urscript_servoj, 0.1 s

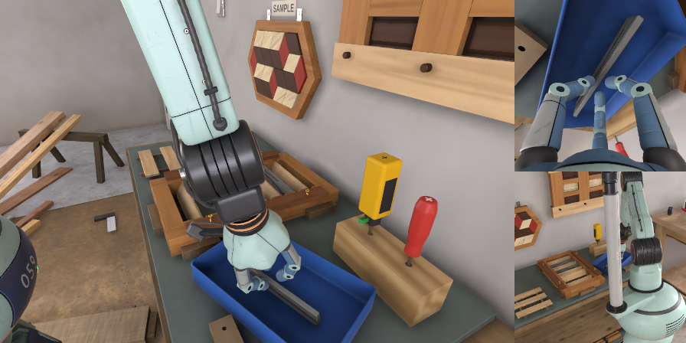R joints 28 40 119 80 18 -126, 439 -168 833, 31 13 -94, 88 34 34, 19, tips 0 -18 149, 15 9 147, -15 8 147. Torso joints 303. Base. Camera 268 -468 1207, 39 79 -47, 90 -44 0
servoj([0.4814, 0.6919, 2.0721, 1.3968, 0.3106, -2.2006])
rq_move(221)
set_thumb([0.000, -0.018, 0.149])
set_index([0.015, 0.009, 0.147])
set_middle([-0.015, 0.008, 0.147])
set_torso([0.303])
set_base([0.000, 0.000, 0.0000])

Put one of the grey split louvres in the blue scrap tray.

servoj([0.4792, 0.6153, 2.1007, 1.2412, 0.3196, -2.0319])
rq_move(191)
set_thumb([0.000, -0.026, 0.147])
set_index([0.022, 0.012, 0.147])
set_middle([-0.021, 0.012, 0.147])
set_base([0.000, 0.000, 0.0001])
